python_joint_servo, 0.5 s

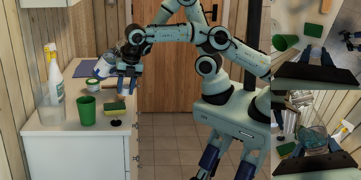R joints 69 -7 19 133 116 61 -8, 350 -411 175, 99 3 -13, 10 -81 58, 67. L joints -64 66 -54 40 33 81 85, 397 -243 120, 10 -19 -98, -81 56 -19, 36. Torso joints 291. Camera 1064 549 579, -62 -68 -41, -73 68 -3
right.servo_j([1.201, -0.123, 0.330, 2.317, 2.029, 1.063, -0.147])
right.gripper.move(0.067)
left.servo_j([-1.116, 1.158, -0.942, 0.702, 0.580, 1.415, 1.492])
left.gripper.move(0.036)
torso.move(0.291)

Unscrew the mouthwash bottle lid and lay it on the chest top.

right.servo_j([1.201, -0.125, 0.330, 2.318, 2.030, 1.066, -0.149])
right.gripper.move(0.062)
left.servo_j([-1.079, 1.291, -0.901, 0.741, 0.533, 1.279, 1.357])
left.gripper.move(0.015)
